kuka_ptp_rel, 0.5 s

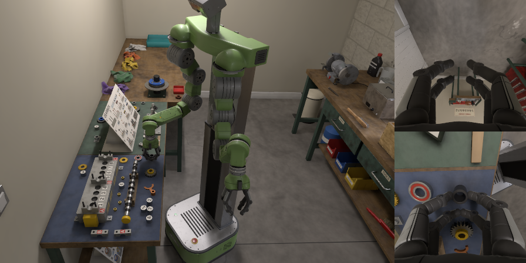R joints -8 -36 26 100 145 109 2, 290 -170 836, 0 0 -100, -86 50 0, 24, tips 18 -20 146, 18 20 146, -18 6 141, -18 -6 141. L joints 62 -11 47 102 112 157 22, 281 570 1122, 18 33 -93, -88 47 0, 23, tips 19 19 147, 18 -20 146, -18 -20 147, -18 20 147. Torso joints 846. Base. Camera 850 1095 2023, -47 -67 -58, -84 54 5

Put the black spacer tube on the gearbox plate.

R: PTP_REL {A1 0.10, A2 -0.94, A3 1.24, A4 1.28, A5 -1.15, A6 2.26, A7 -1.25}
R: GRIP(9.6)
R: SET_thumb({thumb_x 0.0, thumb_y -6.6, thumb_z 3.8})
R: SET_index({index_x 0.0, index_y 8.7, index_z 5.1})
R: SET_middle({middle_x 0.0, middle_y 9.3, middle_z 4.9})
R: SET_ring({ring_x 0.0, ring_y -9.2, ring_z 4.9})
